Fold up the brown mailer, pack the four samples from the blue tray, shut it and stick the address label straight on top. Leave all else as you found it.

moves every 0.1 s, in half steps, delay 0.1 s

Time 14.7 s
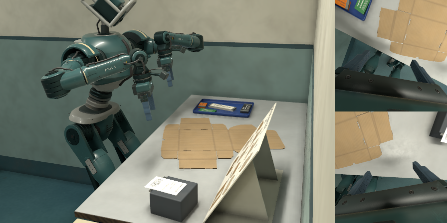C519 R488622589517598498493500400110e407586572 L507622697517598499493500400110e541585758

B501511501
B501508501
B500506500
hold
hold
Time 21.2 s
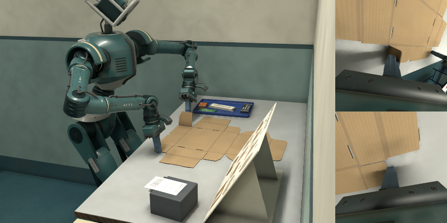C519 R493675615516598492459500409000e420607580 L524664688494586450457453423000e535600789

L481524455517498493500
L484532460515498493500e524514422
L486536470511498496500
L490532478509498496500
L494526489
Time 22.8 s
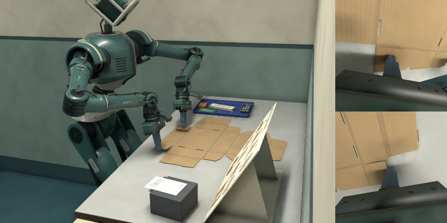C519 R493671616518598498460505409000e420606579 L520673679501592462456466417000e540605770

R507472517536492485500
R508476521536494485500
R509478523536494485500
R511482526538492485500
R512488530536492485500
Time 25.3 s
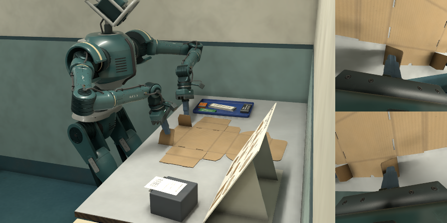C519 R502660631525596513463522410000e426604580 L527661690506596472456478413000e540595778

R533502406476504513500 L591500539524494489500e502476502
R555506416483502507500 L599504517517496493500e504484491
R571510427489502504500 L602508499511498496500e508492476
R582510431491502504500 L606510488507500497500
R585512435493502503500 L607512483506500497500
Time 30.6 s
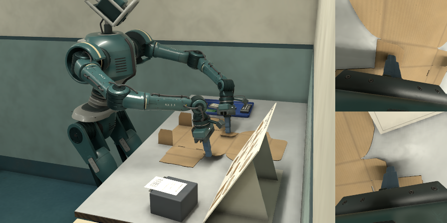C519 R543669595521598503461511409000e457606593 L570673657501593462456466417000e541605745

R510474520538494485500
R510480522538494485500
R513482526536492485500
R514488530534492485500
R515498534526494489500
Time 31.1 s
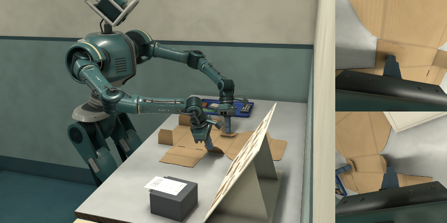C519 R545662599532588534470544415000e452609591 L570673657501592462456466417000e541605745

R518508539515498493500
R522514549502500500500e514504511
R524506548493502503500e520492510
R524508550485502507500
R524516550481504508500
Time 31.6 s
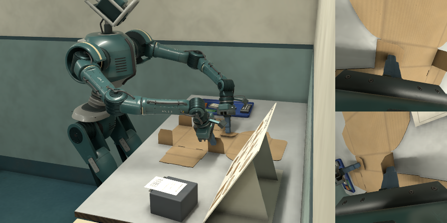C519 R550663610534585539472549418000e455611593 L570673657501592462456466417000e541605745

R521528543481504508500
R517536537485502507500
R514538530489502506500
R510534520491502504500
R506528511
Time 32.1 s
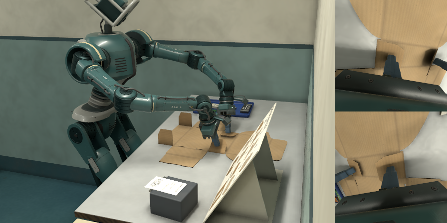C519 R554670620529592526467535412000e462611599 L570673657501592462456466417000e541605745

R505520503
R502514502
hold
hold
R498482492 L503482507
R493452483 L508452521502500500500e509466527
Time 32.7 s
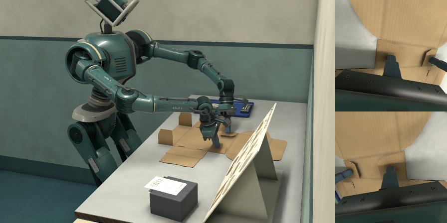C519 R554672621529593524467533412000e464612601 L570673657501592462456466417000e541605745

R484432460493502503500 L518432541507498497500
R470434449483504507540 L519432557517498493540
R447454457474506511540e470454461 L506432562523496491540
R425472482470506512540 L486432556522500490540
R413486515473506507534 L465444537518520490540
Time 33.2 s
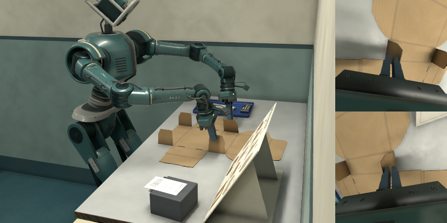C519 R548659613525596513463522410010e459604594 L573659668506596471456477413011e543594753

R415498543480504502500 L452464513511544494540
R415508557484502501500 L444482495505562495540e501486504
R414510560484502501500 L440490485501572496540e500494500
R413512558487502498500 L435494482501576496533e500498492
R412514552491502496500 L435496482502574498500e500500490
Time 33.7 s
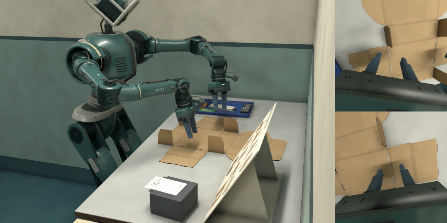C519 R526658622522597493459503409044e449601587 L561649671503597478424488436056e544588757

R409516544495502493500 L437494482502574498500
R408514542496500491478 L440496477501572496500
R412510538 L442508464497568494500
R425504531e474502491 L448526451491558494500
R455502519 L455542435485552495500
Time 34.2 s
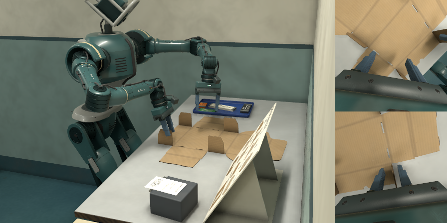C519 R503661634529595487458500409030e439604583 L545649665493598479400491496080e543589752

R485500507 L460548428482546493500
L463556426482544493500e488538449
R500500500 L467562435483538495500e487538452
L477574458489524498500
L490580482496508499500
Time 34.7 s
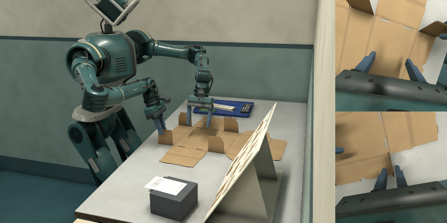C519 R497661636528595487458500409022e437604582 L534662648486594470408499538080e541598739

L499568496
L500548500
L502524500
hold
hold
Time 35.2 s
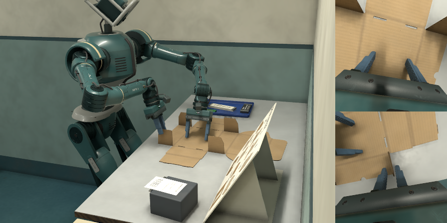C519 R497661637528595487459500409022e437604582 L533674646485594468409500542080e538606736

hold
hold
hold
R504502497
hold
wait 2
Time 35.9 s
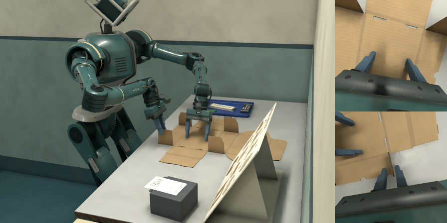C519 R497662636528595487459500409022e437604582 L533674646485594468409500542080e539606736

R502502498500500500496
hold
hold
R502502500500500500496
hold
R502502500500500500496
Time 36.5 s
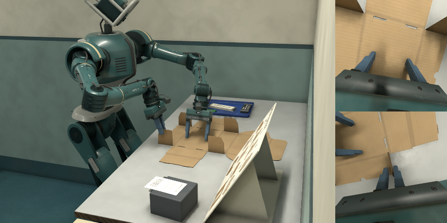C519 R497662636528595487459500409014e437604582 L533674646485594468409500542080e539606736

R502500498
hold
R502500498500500502497
hold
R502502500500500500497
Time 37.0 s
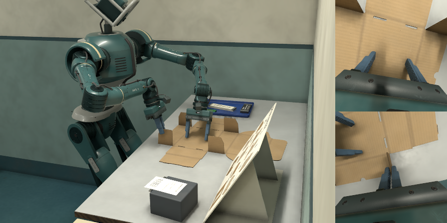C519 R497662636528595487459500409004e437604582 L533674646485594468409500542080e539606736

hold
R504500497
R517490491503500506500
R535480483504500509500
R556474475504502511506 L500520502
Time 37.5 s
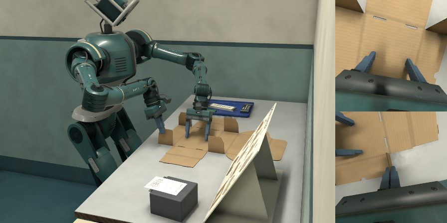C519 R497661636526596488459500409002e437603582 L533674645485594468409500542080e539606736

R570476470504502509500
R577486467505502507500
R575504467506502509506
R573520467506504511500
R566536471505504513500
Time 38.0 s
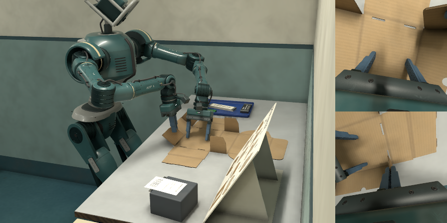C519 R512658629513599494460500408003e446601585 L533674645486594468409500541079e538606736

R554548475505502513500
R543552479505502513500
R526540487
R511522494500502502540
R502504500498500500540
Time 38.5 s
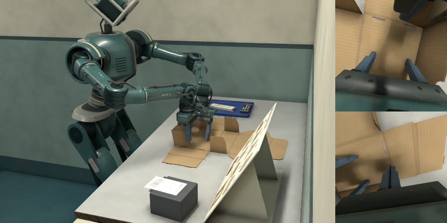C519 R524666624501600500459501409003e455604591 L533674645486593468409500541079e538606736

R506490497498500498535
R532484488e518484509
R560486474500500500500e537484523
R575488469500500502500e550488537
R575490467e555490544
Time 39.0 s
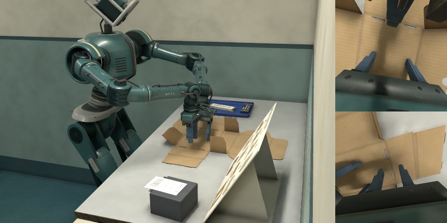C519 R530664621502600499459500409044e459602594 L533674645486593468409500541079e539606736

R577490467500500502500
R575492469500500502496
R570494470500500500500
R559498470500500498496
R550502474
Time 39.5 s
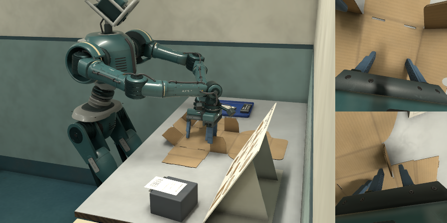C519 R549662613499600500458500409040e474600608 L533674645486593468409500541079e538606736

R529502484500500498496
hold
R502500498498500500496
hold
R502502500500500500496
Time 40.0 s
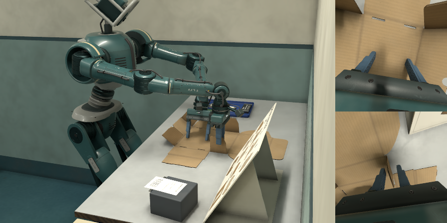C519 R555662610500600500458500409029e481599618 L533674645486594468409500541079e539606736

R502502498
R504502499500500500496
R513502502500496500500
R516500501500494500496
R513500502500494500500
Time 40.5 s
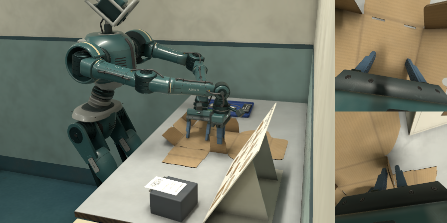C519 R556662610500600500459500409021e482599621 L533674645486594468409500541079e538606736

R504502501500498500496
hold
R500502498500500500497
hold
R502502498500500500497
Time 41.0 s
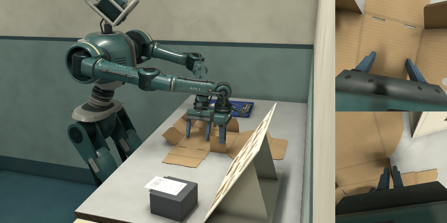C519 R557662610500600500461500408010e484598625 L533674645486593468409500541079e538606736

R502502500
R502502502500500500497
R500500500
hold
R492494500
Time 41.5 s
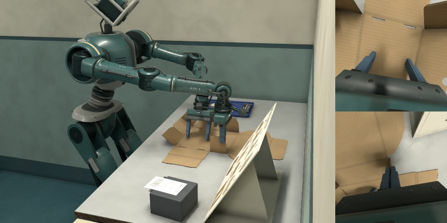C519 R558662610501600500462501408002e484598625 L533674645485593467409500541079e538606736

R480486504498500498500
R469478510497500496506
R454474517499500496500e447492415
R446476525499498496500
R436488529499498496506
